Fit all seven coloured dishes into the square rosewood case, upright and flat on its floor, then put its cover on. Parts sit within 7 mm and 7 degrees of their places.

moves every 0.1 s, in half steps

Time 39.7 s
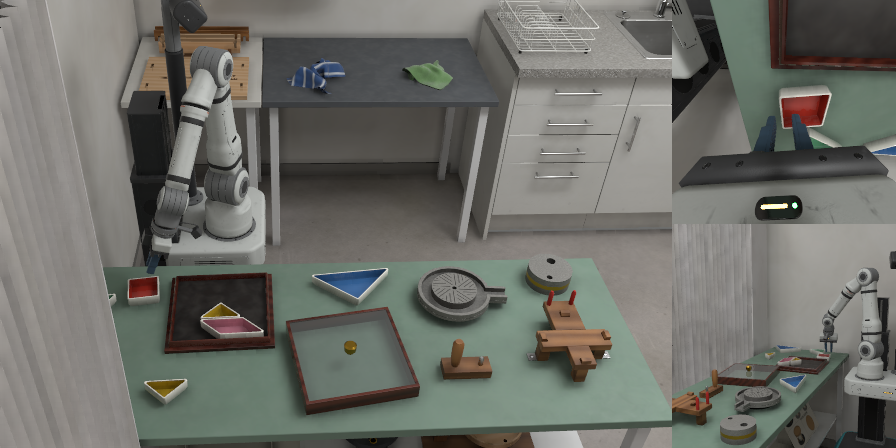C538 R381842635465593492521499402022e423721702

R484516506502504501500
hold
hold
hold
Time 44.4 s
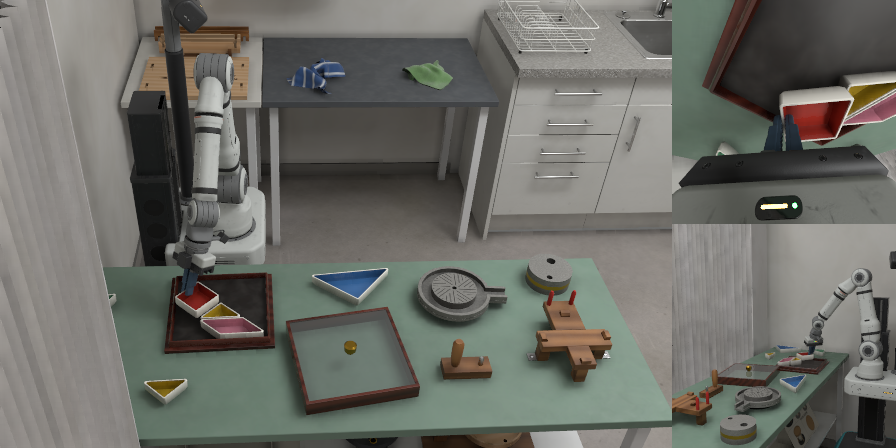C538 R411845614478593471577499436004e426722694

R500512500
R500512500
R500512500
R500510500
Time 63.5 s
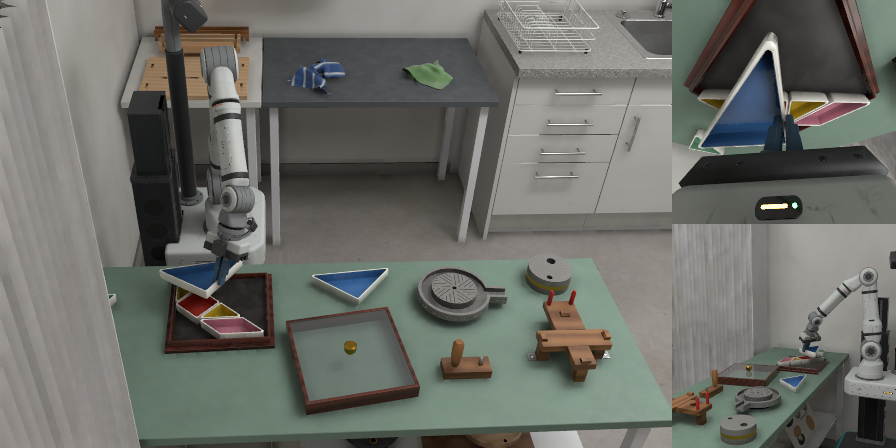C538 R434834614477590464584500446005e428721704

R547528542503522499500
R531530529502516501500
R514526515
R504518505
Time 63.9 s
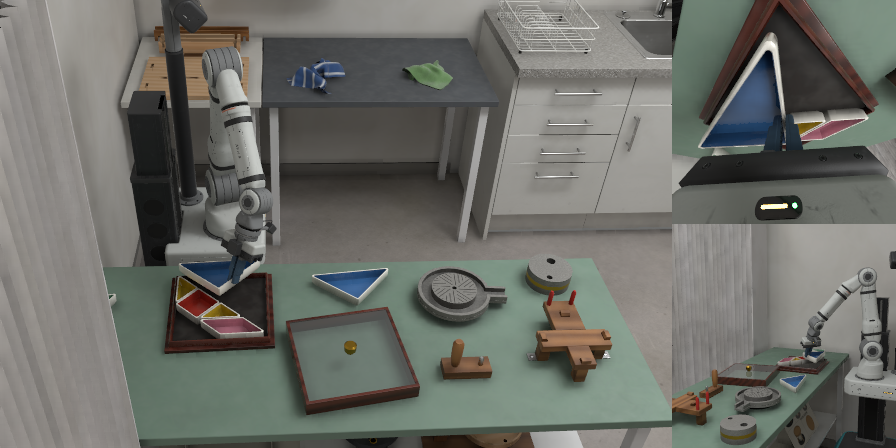C538 R441839621473590467578500437005e431721701

R500510500
R500504500502502501500
hold
hold
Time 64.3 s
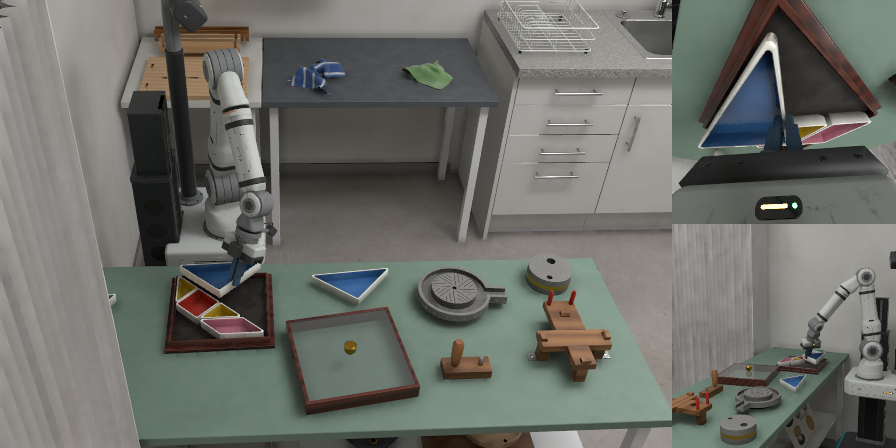C538 R441841621473591467577500436005e431721700

hold
R500500500
R500504500503500502500
R500508500
R500510500504500501500
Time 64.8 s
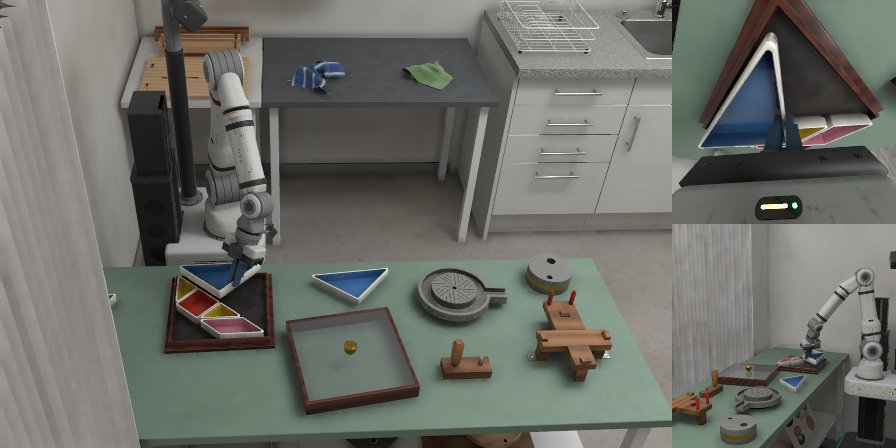C538 R441842621472591469577501436005e432721699

R500512500
R500512500
R502512501
R502510501
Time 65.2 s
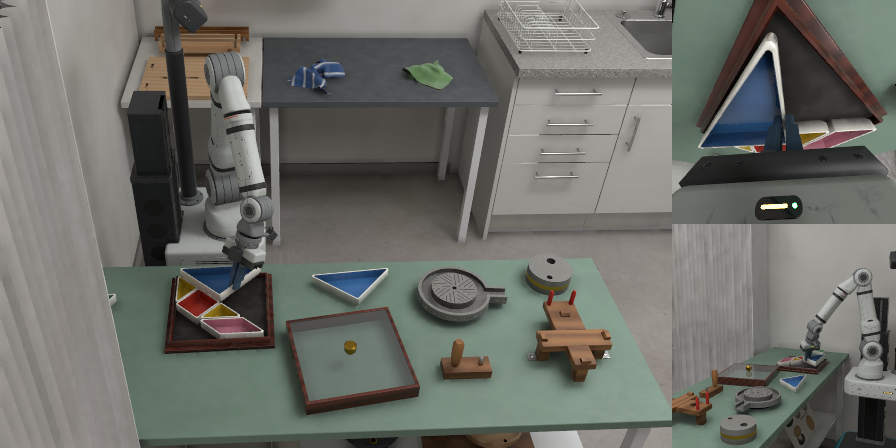C538 R441844621473591470577502436005e433722696

R500510500
R500512500
R499512502
R502510501
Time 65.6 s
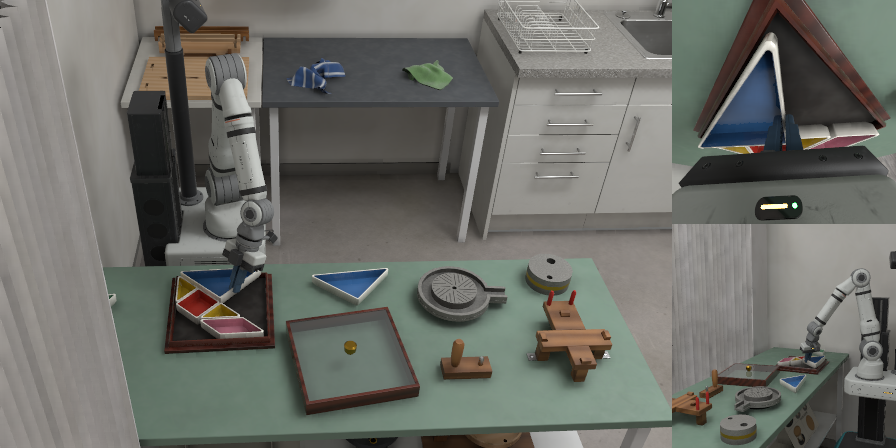C538 R441847621473591470577502436005e434722694

R500510500
R500510500
R499512502
R499510502
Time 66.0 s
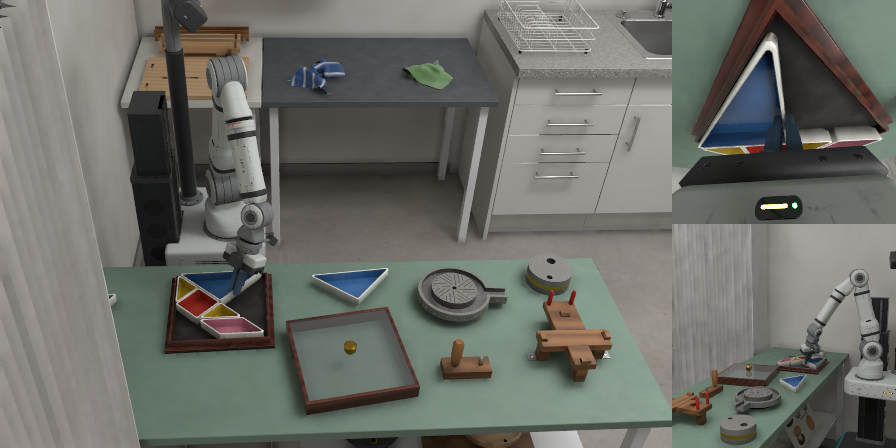C538 R441849621473591470577502436005e435723692

hold
R500498500
hold
hold
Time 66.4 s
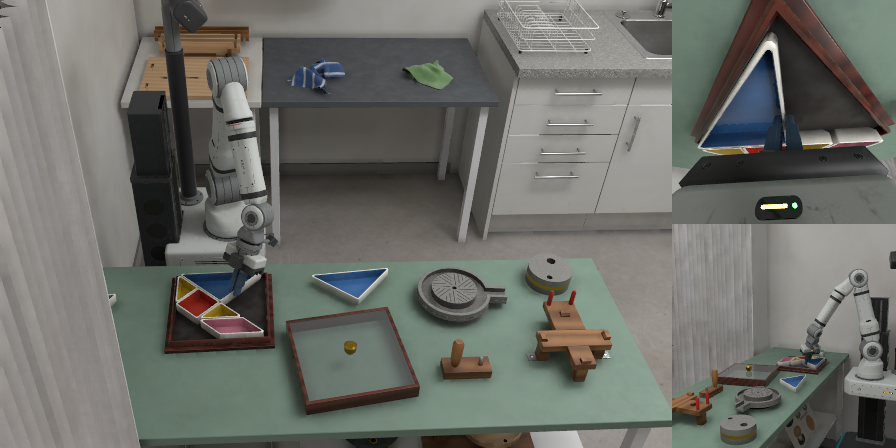C538 R441850621473591470577502436005e435723691

hold
hold
hold
R500500500500500500517
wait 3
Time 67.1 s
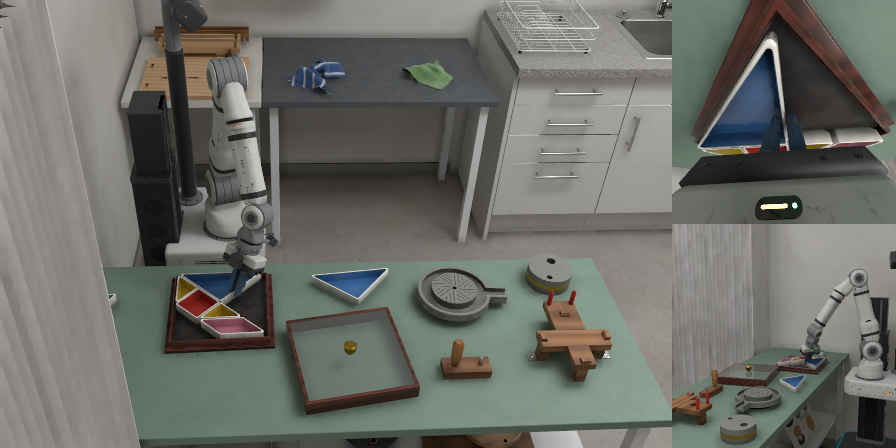C538 R441850621473591470577502436015e435723691

hold
hold
hold
R500486500
R502470501500498500500
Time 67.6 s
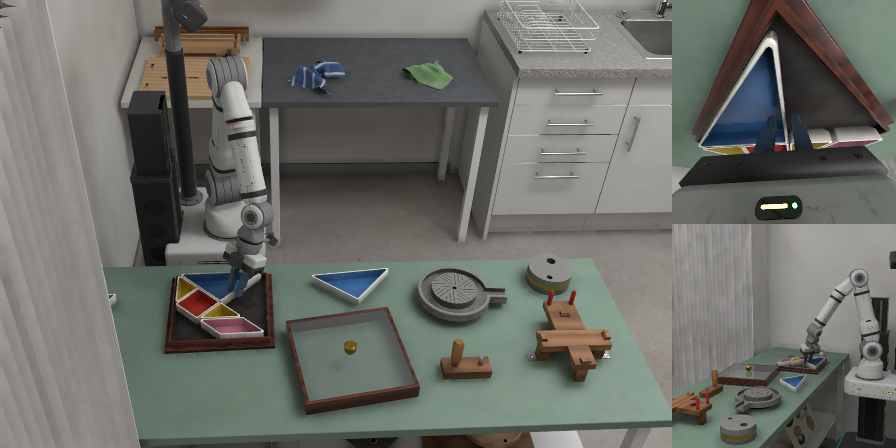C538 R441848620473591470577502436022e434723692

R518458505500482500500
R540456508500462500500
R560464514500446500500
R571474517501436498500
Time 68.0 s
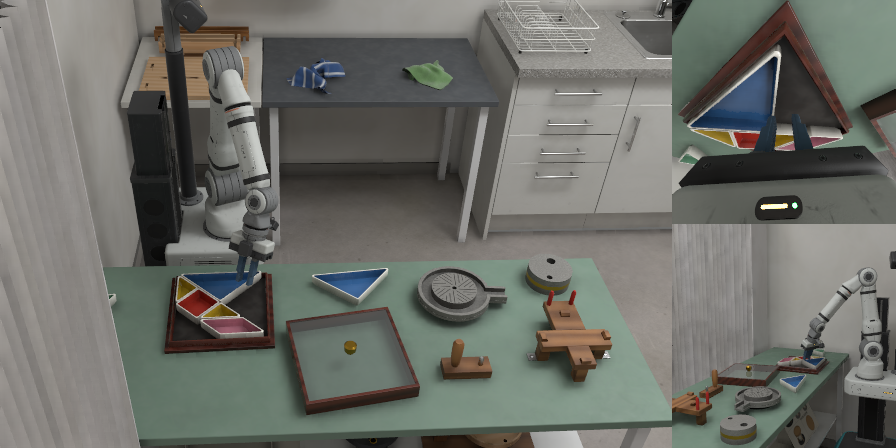C538 R450841623482591463592502460022e431721702

R575486517503432499500
R577490519503430499500
R579492520501430498500
R577494521501430498500
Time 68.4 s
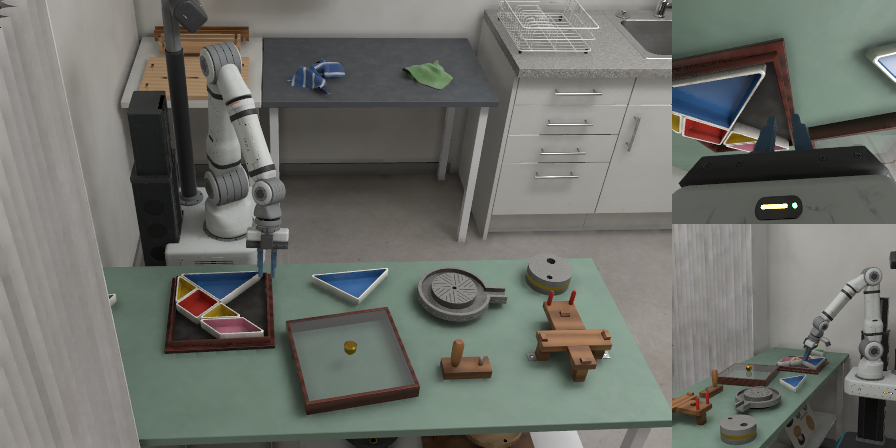C538 R463839626499592460600502501022e429721708

R575496522501430498500
R576498523503430499500
R576498523503430499500
R576500523503430499500
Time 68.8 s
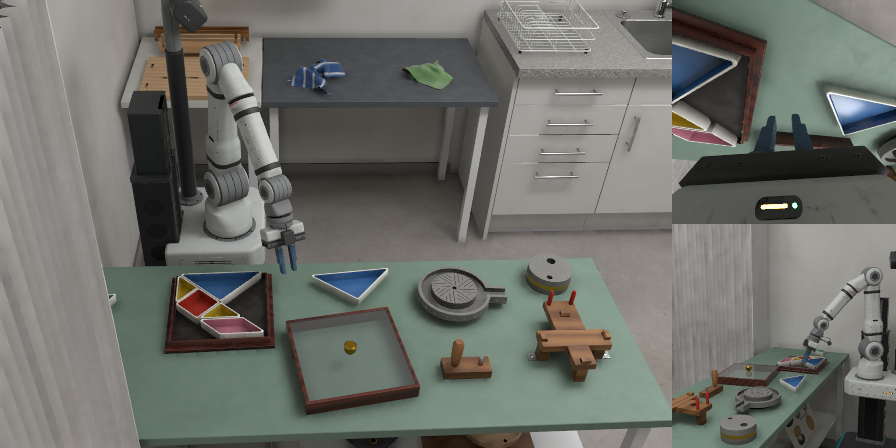C538 R480838632519592466585502553022e429721708

R575500525503430499500
R576500527503430499500
R576500527503430499500
R576500527503430499500
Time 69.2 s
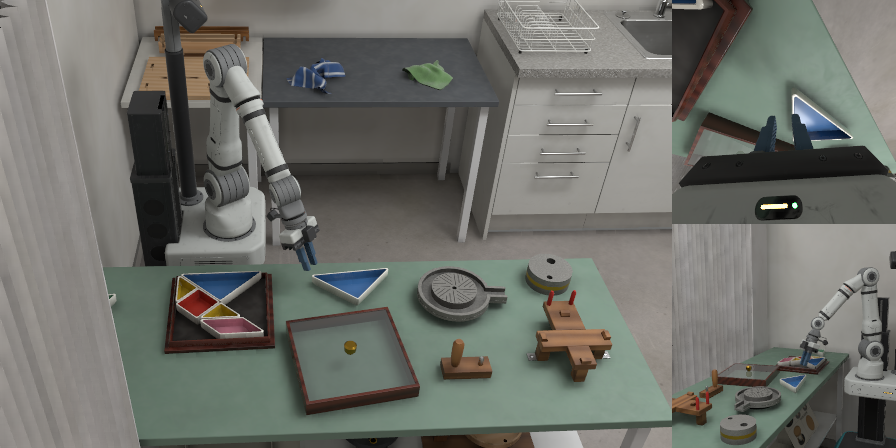C538 R493838637531593478556501583022e432721704

R574502526503432499500
R574504526503432499500
R568506525502436501500
R562508523502442501500
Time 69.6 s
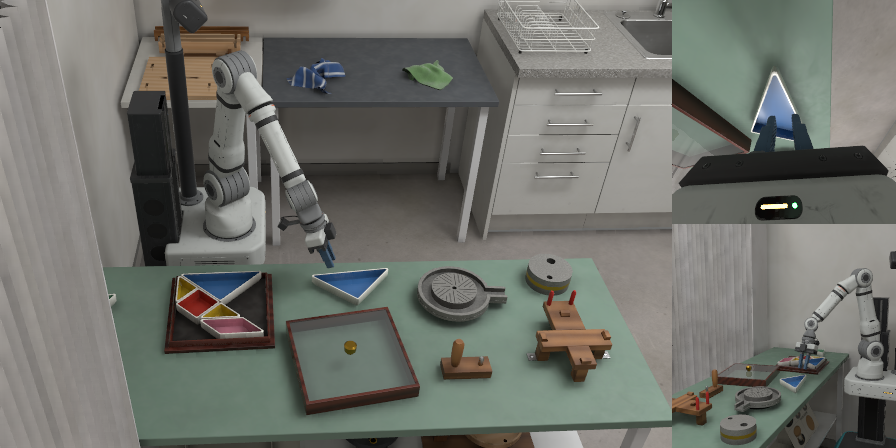C538 R508839643536593497508500600022e439722697

R551510520502452501500
R542512517501462498500
R529514510501474498500
R518514505500486500500
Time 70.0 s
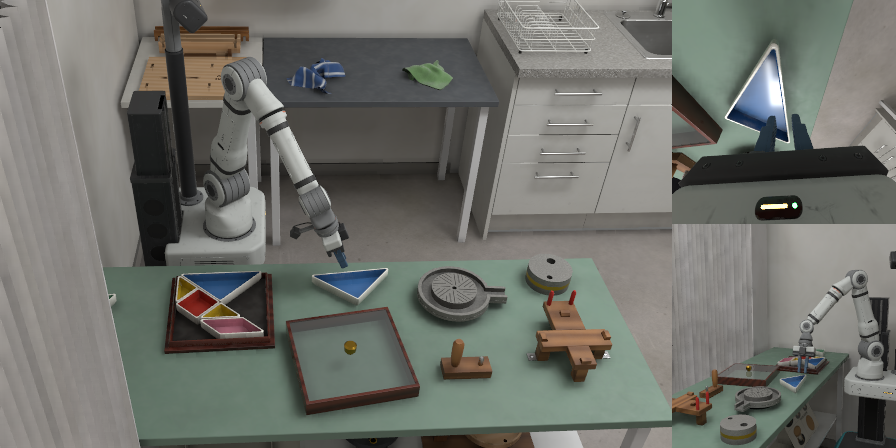C538 R516841646536593507484499599022e445724692

R509510501
R503504502
hold
hold
hold
